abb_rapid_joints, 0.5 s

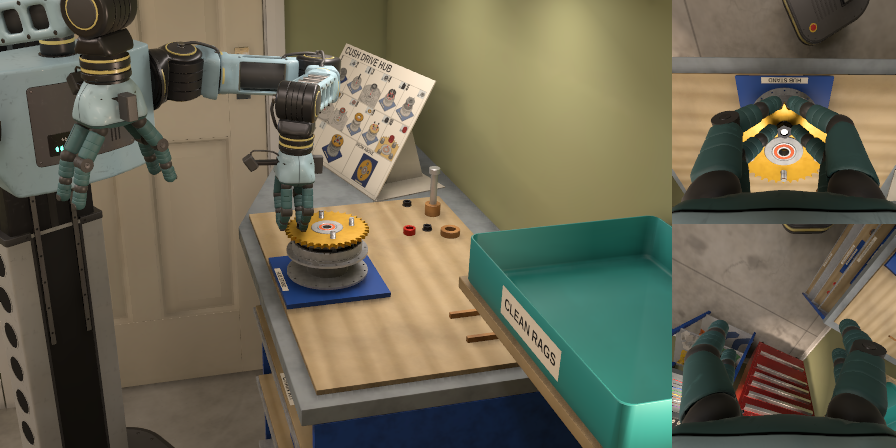R joints 132 17 -126 50 -47 102 114, 560 -192 372, 0 0 -100, 0 100 0, 112, tips 19 -66 131, 19 66 131, -19 66 131, -19 -66 131. L joints 77 63 -73 118 -89 96 -155, 411 227 139, -4 -6 -100, -86 50 0, 5, tips 19 11 130, 19 -10 130, -19 -15 131, -19 16 131. Torso joints 717. Base. Camera 1507 -717 785, -66 63 -41, 69 72 0
T_ROB_R: MoveAbsJ [132.1,16.9,-126.0,49.5,-46.9,101.7,114.1], vmax, fine, tool0;
T_ROB_R: g_MoveTo 111.7;
T_ROB_R: Set_thumb [18.6,-65.9,131.2];
T_ROB_R: Set_index [18.6,65.7,131.2];
T_ROB_R: Set_middle [-18.6,65.7,131.2];
T_ROB_R: Set_ring [-18.6,-65.7,131.2];
T_ROB_L: MoveAbsJ [76.9,62.7,-72.6,118.1,-88.9,96.4,-155.4], vmax, fine, tool0;
T_ROB_L: g_MoveTo 5.0;
T_ROB_L: Set_thumb [18.5,10.9,130.4];
T_ROB_L: Set_index [18.6,-10.3,129.7];
T_ROB_L: Set_middle [-18.6,-14.8,130.9];
T_ROB_L: Set_ring [-18.6,15.9,130.9];
Set_torso [717.2];
Set_base [0.0,0.0,0.0];

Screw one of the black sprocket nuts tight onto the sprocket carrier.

T_ROB_R: MoveAbsJ [132.1,17.1,-126.1,50.1,-47.0,101.3,114.3], vmax, fine, tool0;
T_ROB_L: MoveAbsJ [75.8,62.1,-71.7,117.2,-93.0,94.3,-96.8], vmax, fine, tool0;
T_ROB_L: g_MoveTo 23.8;
T_ROB_L: Set_thumb [18.5,20.2,130.7];
T_ROB_L: Set_index [18.6,-19.5,131.2];
T_ROB_L: Set_middle [-18.6,-19.8,131.0];
T_ROB_L: Set_ring [-18.6,20.8,131.0];
Set_torso [719.2];
Set_base [0.1,-0.1,0.0];
